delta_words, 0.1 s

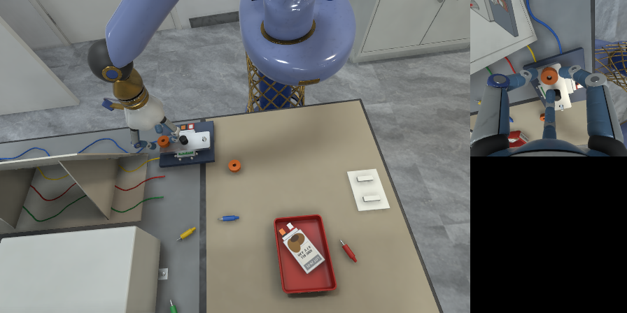R -259 553 378, -1 100 0, 71 0 71, 41, tips 0 -28 146, 26 12 146, -23 17 146. Base. Camera 620, -10 87 49, 99 12 0

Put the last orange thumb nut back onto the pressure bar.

R right 9 up 20 near 3 ccw 26 open 4t500498500i501502500m496499500
